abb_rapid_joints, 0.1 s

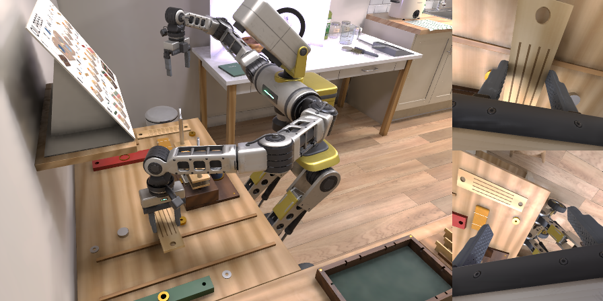R joints 151 66 -124 103 -63 108 -93, 360 -350 1056, 0 0 -100, -79 -61 0, 110. L joints 99 37 -105 61 -83 86 -65, 571 307 859, 0 6 -100, 100 4 1, 55. Torso joints 301. Base. Camera 650 957 1539, -30 -77 -56, -94 35 2
T_ROB_R: MoveAbsJ [150.9,66.1,-123.6,103.1,-62.9,107.9,-93.3], vmax, fine, tool0;
T_ROB_R: g_MoveTo 110.0;
T_ROB_L: MoveAbsJ [98.8,37.1,-104.6,61.0,-82.7,86.4,-65.2], vmax, fine, tool0;
T_ROB_L: g_MoveTo 55.2;
Set_torso [300.6];
Set_base [0.0,0.0,0.0];

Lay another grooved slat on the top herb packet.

T_ROB_R: MoveAbsJ [151.0,66.1,-123.5,103.1,-62.9,108.1,-93.3], vmax, fine, tool0;
T_ROB_L: MoveAbsJ [102.4,40.4,-104.9,69.4,-81.6,88.4,-60.3], vmax, fine, tool0;
T_ROB_L: g_MoveTo 45.6;
Set_torso [299.3];
